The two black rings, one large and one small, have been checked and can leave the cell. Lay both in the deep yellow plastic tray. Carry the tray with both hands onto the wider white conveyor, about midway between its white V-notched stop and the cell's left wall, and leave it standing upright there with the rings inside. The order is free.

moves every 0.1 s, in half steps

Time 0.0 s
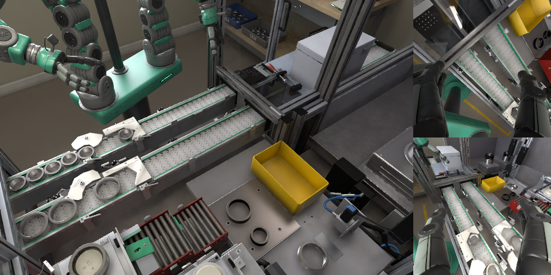C549 R407634435591541497503487401126t500425646i512574647m488574647e335583496 L510654505526592469482473405126t500575645i512426647m488426647e452572572

Lt500499500i500501500m500501500
R512502496501500502500t500506500i500494500m500494500 L501504492502504499500t500494500i500506500m500506500
R529506489502502503500t500512500i500489500m500489500 L503508480504512495500t500488500i500512500m500512500
R547510480505502506500i500489500m500489500 L505514466506520491500t500488500i500512500m500512500
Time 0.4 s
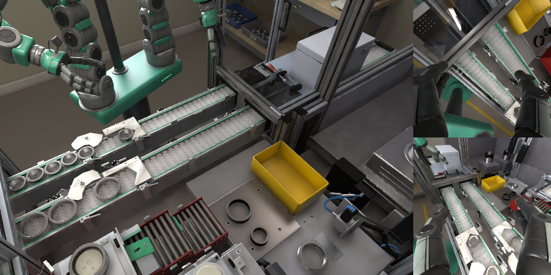C549 R412635434590543498503489401115t500433646i512566647m488566647e336582494 L510655502526592470475476406115t500567646i512435647m488435647e452572570

R564514472507504510500t500510499i500490499m500490499 L508520454507526490500t500490500i500511500m500511500
R579516466507506510500t500507500i500489500m500489500 L511524447508530487500t500493500i500511500m500511500
R587518466508506511500t500506500i500489500m500489500 L511524444509532486500t500495500i500511500m500511500
R588520464508508511500t500505500i500488500m500488500e578488457 L511526444509534486500t500495500i500511500m500511500
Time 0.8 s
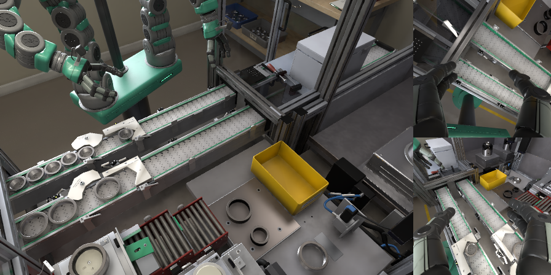C549 R429639426586551498501496400094t500442646i512553647m488553647e349579484 L512660490528591471452486413093t500558646i512448647m488448647e457575561

R590522463508508511500t500506500i500489500m500489500e582490459 L514526445508534487500t500494500i500511500m500511500
R590524463510508510500t500507500i500489500m500489500e582496459 L514522445506534485500t500493500i500511500m500511500
R588526464509510508500t500508500i500488500m500488500 L515524446508534484500t500492500i500511500m500511500
R588526464507510510500t500509500i500488500m500488500 L518524447509534486500t500491500i500512500m500512500
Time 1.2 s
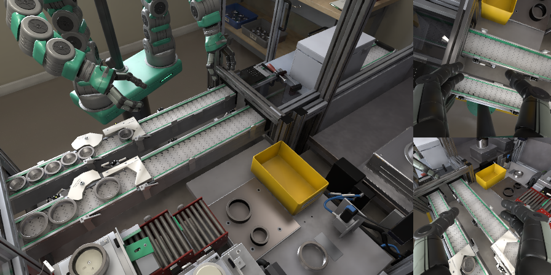C549 R448644419582557498496503400072t500450646i512540647m488540647e367578474 L515666478529591470431498428072t500550646i512460647m488460647e462578550

R588526464507510510500t500509500i500495500m500495500 L518522447508534487500t500491500i500505500m500505500
R588528464507512510500t500509500i500495500m500495500 L518524447506534485500t500491500i500505500m500505500
R588528467507512510500t500509500i500496500m500496500 L520526450508534484500t500491500i500504500m500504500
R589528466509512508500t500510500 L521524452509534486500t500490500
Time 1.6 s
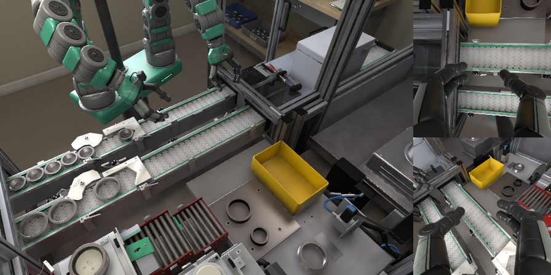C549 R468650411576564497489509401055t500461646i512533647m488533647e386579466 L520671467531590469415511448055t500539646i512467647m488467647e468583540

R588530464509512508500t500507499i500493499m500493499e593520471 L521524452508534487500t500493499i500507499m500507499
R587532466507512510500t500502500i500499500m500499500 L523526453508534487500t500498500i500501500m500501500
R588534467506514508500t500504499i500497499m500497499 L523526453509534486500t500495499i500503499m500503499
R588534467508514507500t500501500i500502500m500502500 L524524455509534486500t500499500i500498500m500498500
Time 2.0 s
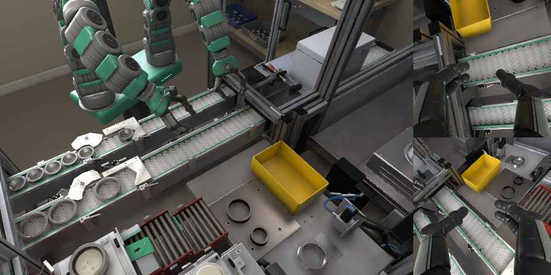C549 R487657404571570495480514403046t500467645i512530646m488530646e406584460 L525676456532589468407523473046t500533645i512470646m488470646e474588531

R585536467508514507500 L525526457508534487500
R587538466505516506500 L528524457508534487500
R586540468505518506500 L531522457509534486500
R585540470505518506500 L530526460510534487500
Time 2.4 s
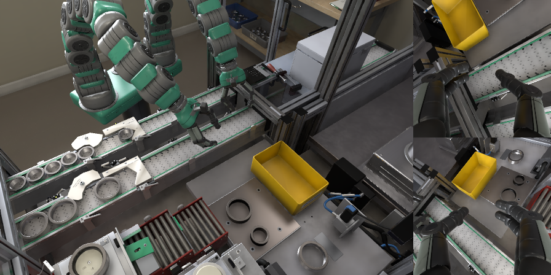C549 R506666397565576492468517407047t500467645i512531646m488531646e424593454 L531682447531589466406533500047t500533645i512469646m488469646e481594523

R582542469505518506500 L530526460509534488500
R583546471506518505500 L534522462508534487500
R583546474505520504500 L534526462509534486500
R581550475505520504500 L535524464509534486500
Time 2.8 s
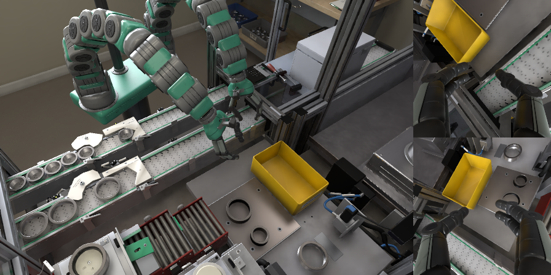C549 R524675392558580487455519413048t500467645i512531646m488531646e439605447 L538687438530589465412540526047t500533646i512469646m488469646e488602516

R578548474504522505500 L537522465508534487500
R578554477504522505500 L537526465509534488500
R577556480502524503500e561564465 L541524467509532486500
R574558480501524502500e568560477 L540522470509532486500
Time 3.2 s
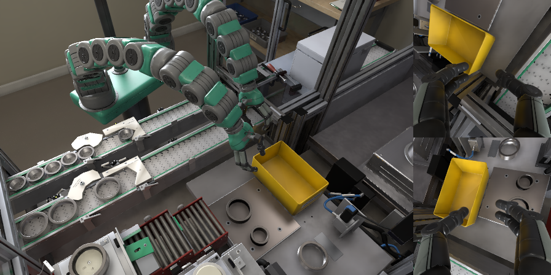C549 R541686388551583480440518422048t500467645i512532646m488532646e451620438 L547692431529589465426545550047t500533646i512469646m488468646e494610509

R570560483501524502500 L540524473509530488500
R562558483500524503500 L539520476509530488500
R553552488500524503500 L539518476509530488500
R543544491500522503500 L537520480507526490500
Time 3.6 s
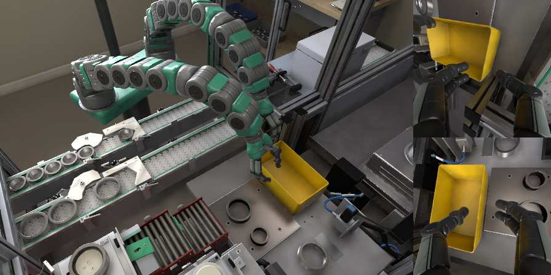C549 R553698384544585473427517434048t500467645i512532646m488532646e465636434 L555697426528589465443545569047t500533646i512469646m488468646e499619501

R528530491498516501500 L529514486506518491500
R516524495498508501500 L518512491504512495500
R508508494497504500500 L511504494500506497500
R503504498 L506500498500502497500
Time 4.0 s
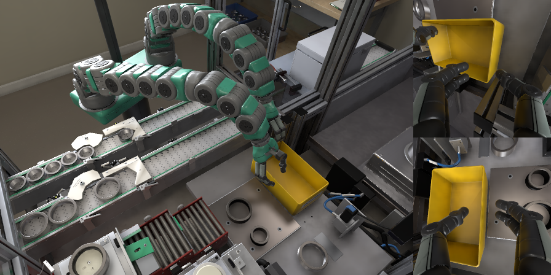C549 R557702384542585470423516438048t500467645i512532646m488532646e471643434 L559699424528589464450545574047t500533646i512469646m488468646e501624498

L502498499
R500502500 L502498499499500498500
hold
R500500500
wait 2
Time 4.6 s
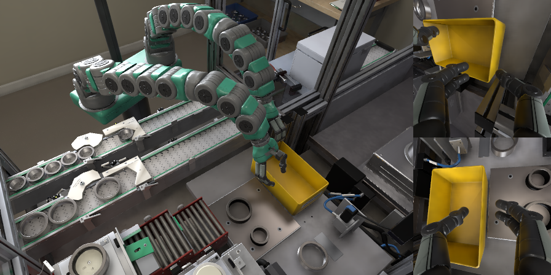C549 R557702384542585469423516438048t500467645i512532646m488532646e471643434 L559699424529589464451546574047t500533646i512469646m488468646e501624498

hold
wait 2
R505518506498504501500t500503500i500497500m500497500 L500522500t500497500i500503500m500503500
R507536512t500509500i500495500m500495500 L500546500t500491500i500509500m500509500
R506550511498504501500t500507500 L500562503501500502500t500488500i500512500m500512500
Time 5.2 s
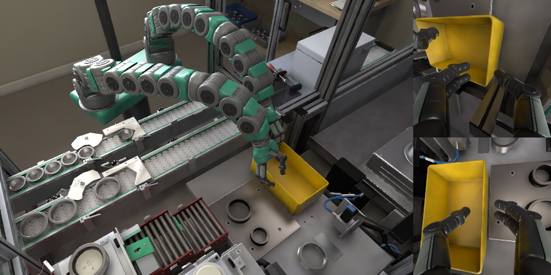C549 R558707385541585468422515439040t500472645i512529646m488529646e473644436 L559705424528589464451545574038t500528646i512473646m488473646e502626498

R501554504i500495500m500495500 L500564503t500493498i500505499m500505499
R501544502t500504500i500496500m500496500 L500552500t500499500i500501500m500501500
R499530498i500496500m500496500 L500534500t500498500i500503500m500503500
R500516500i500498500m500498500 L500516500t500490498i500508499m500508499
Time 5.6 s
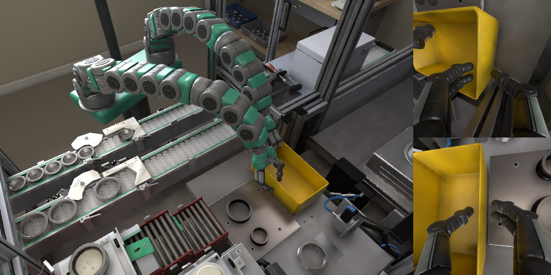C549 R558716385541585467421514440030t500476645i512524646m488524646e474647437 L559715424528589465451545574028t500523645i512478646m488478646e503631496

Rt500510497i500492498m500492498 L500506500t500499500i500501500m500501500
Rt500502500i500499500m500499500 Lt500497500i500502500m500502500
Rt500508498i500494499m500494499 Lt500492497i500507498m500507498
Rt500498501i500501501m500501501 Lt500497501i500504501m500504501
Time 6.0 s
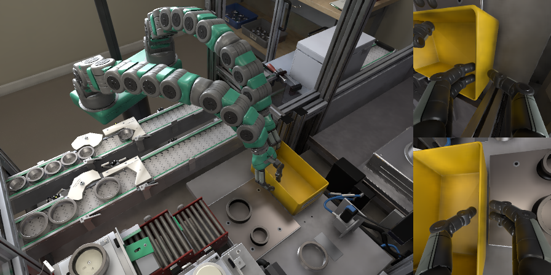C549 R558716385541585467421514440020t500483644i512520646m488520646e474647437 L559715424528589465451545574014t500515643i512484645m488484645e504632496

Rt500502501i500497501m500497501 Lt500498501i500503501m500503501
Rt500501502i500497501m500497501 Lt500500502i500502501m500502501
Rt500503501 Lt500497501i500504500m500504500
Rt500504500i500495500m500495500 Lt500496500i500505500m500505500
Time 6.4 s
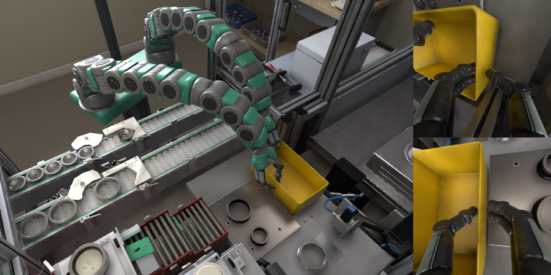C549 R558716385541585467421514440016t500484646i512517647m488517647e474647437 L559715424528589465451545574010t500514645i512487646m488487646e504632496

Rt500505500i500495500m500495500 Lt500496500i500505500m500505500
Rt500505500i500495500m500495500 Lt500495500i500505500m500501500
Rt500505500i500495500m500495500 Li500500499m500499500
Rt500505500i500495500m500495500 Lt500498500i500499500
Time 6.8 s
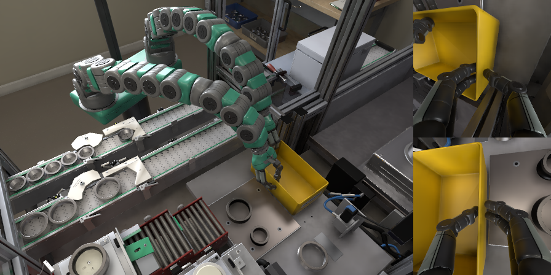C549 R558716385541585467421514440005t500489646i512511647m488511647e474647437 L559715424528589465451545574004t500510646i512489647m488488647e504632496

Rt500503500i500495500m500495500 Lt500491495i500509496m500509496
Rt500499500i500495500m500495500 Lt500482489i500518492m500518492
Rt500504498i500497499m500497499 Lt500475484i500524488m500523489
Rt500515492i500490495m500490495 Lt500477486i500522489
Rt500526486i500484491m500484491
Rt500529482i500481489m500480489
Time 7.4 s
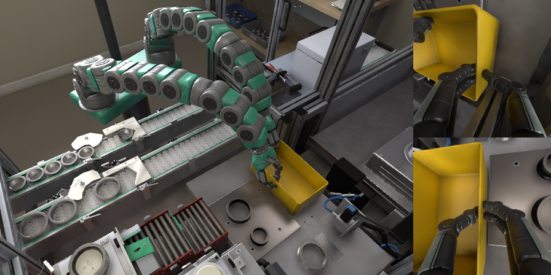C549 R558716385541585467421514440000t500492645i512507646m488508646e474647437 L559715424528589465451545574000t500507644i512491646m488491646e504632496

Rt500527484
Ri500481490
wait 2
R499480498 L500480500e492496503
R497458500 L498458501
R488440501e484468499 L487442502
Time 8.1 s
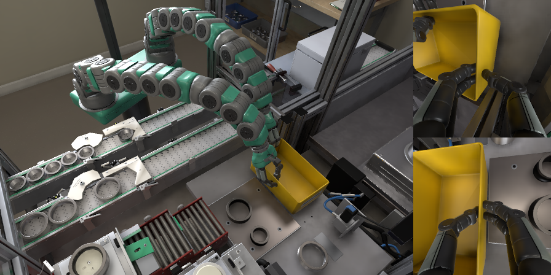C549 R558712385540585467421514440000t500492645i512507646m488507646e473645437 L559711424528589464451545574000t500507644i512491646m488491646e503630497

R478428504 L476432505
R468418504 L469420505
R463416507 L463416507
R452424513 L454424515
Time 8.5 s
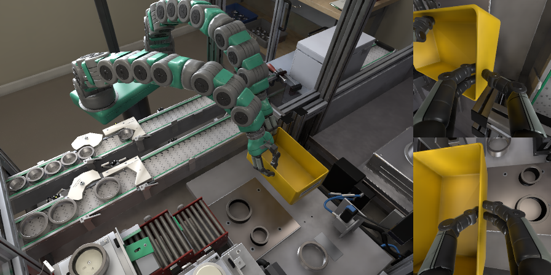C549 R551695386541585467421514440000t500492645i512507646m488507646e467632440 L553694425528589464451545574000t500507644i512491646m488491646e497619501

R446432521 L446434521
R439452528e455426543 L440452527
R437472532 L435474533
R429484535 L432482536
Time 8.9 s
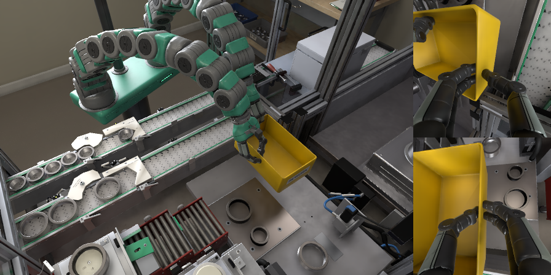C549 R539685392541585467422515440000t500492645i512507646m488507646e458615450 L540684430529589464451546574000t500507644i512491646m488491646e490606509

R424492539 L428494541
R422496543 L423496544
R420500547 L419500548
R416500548 L416498548
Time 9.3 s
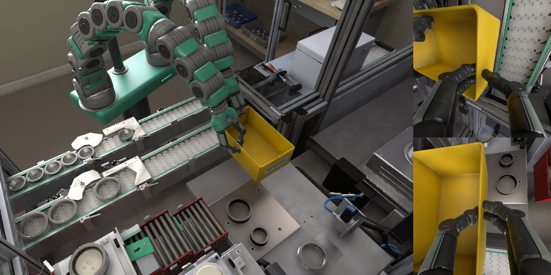C549 R521684401542585467422515440000t500492645i512507646m488507646e448603464 L523683440529589464451546574000t500507644i512491646m488491646e480597519

R416498548 L414502549
R414502549 L414502549
R416500548 L414500549
R416502548 L414500549
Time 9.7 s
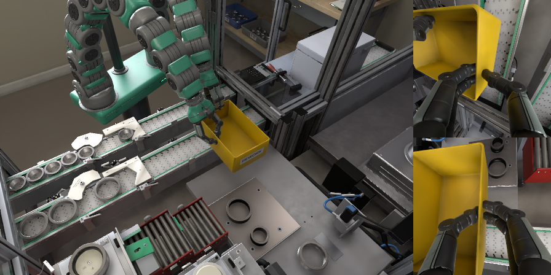C549 R503684412542585467422515440000t500492645i512507646m488507646e435595475 L505683450529589464451546574000t500507644i512491646m488491646e466590528

R417502546 L416502548e444480539
R423504544 L421506544e447486537
R433516537 L430516537
R447524529 L447522529
